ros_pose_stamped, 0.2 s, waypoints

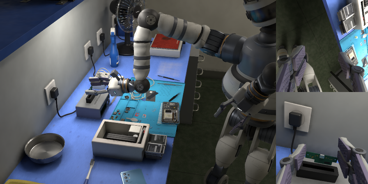R 392 -578 885, 48 -86 -15, -84 -51 21, 57. L 330 35 970, 5 -47 -88, 7 -88 47, 60. Camera 1120 366 1576, -63 -58 -52, -67 74 -1
right_pose: {position: {x: 0.3918, y: -0.5783, z: 0.8854}, orientation: {x: 0.693, y: -0.310, z: 0.523, w: 0.388}}
right_gripper: {position: 0.0575}
left_pose: {position: {x: 0.3296, y: 0.0355, z: 0.9696}, orientation: {x: 0.969, y: 0.041, z: 0.017, w: 0.241}}
left_gripper: {position: 0.0605}

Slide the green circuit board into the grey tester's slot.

right_pose: {position: {x: 0.3908, y: -0.5748, z: 0.8754}, orientation: {x: 0.662, y: -0.292, z: 0.556, w: 0.409}}
right_gripper: {position: 0.0476}
left_pose: {position: {x: 0.3299, y: 0.0354, z: 0.9697}, orientation: {x: 0.969, y: 0.041, z: 0.016, w: 0.241}}
